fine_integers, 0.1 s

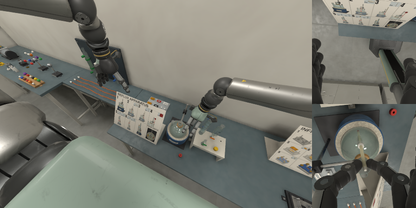R 514 -19 249, -10 19 -98, -99 2 10, 5, tips 0 -12 145, 23 85 142, 0 11 147, -23 85 142. L 399 394 488, 0 0 -100, 0 -100 0, 126, tips 0 76 145, 23 -74 147, 0 -74 147, -23 -74 147. Base. Camera 124 35 829, 57 28 -77, 43 -90 0
51415,-1891,24914,-21396,21959,3162,461,0,-1164,14497,2303,8500,14241,0,1067,14688,-2303,8500,14241,39853,39387,48837,31396,-2,-37,12610,0,7574,14486,2303,-7408,14653,0,-7408,14653,-2303,-7408,14653,0,0,0

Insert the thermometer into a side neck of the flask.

51463,-1817,26329,-21392,21950,3156,717,0,-1464,14497,2303,8491,14248,0,1267,14688,-2303,8490,14248,39847,39398,48838,31392,-2,-40,12610,0,7574,14486,2303,-7410,14652,0,-7410,14652,-2303,-7410,14652,-3,6,4
